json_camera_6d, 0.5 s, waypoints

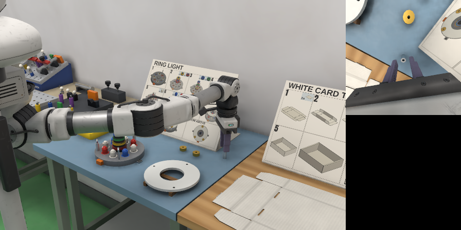R 185 110 1335, 1 92 39, -15 -38 91, 32. Base. Camera 668, -2 -92 -38
{"arm": {"position": [0.185, 0.110, 1.335], "rotation": [-0.989, 0.062, -0.133, -0.146, -0.382, 0.912], "gripper": 0.032}, "base": [0.000, 0.000, 0.000]}

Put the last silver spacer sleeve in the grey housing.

{"arm": {"position": [0.186, 0.133, 1.344], "rotation": [-0.989, 0.064, -0.133, -0.147, -0.382, 0.912], "gripper": 0.032}, "base": [0.000, 0.000, 0.000]}
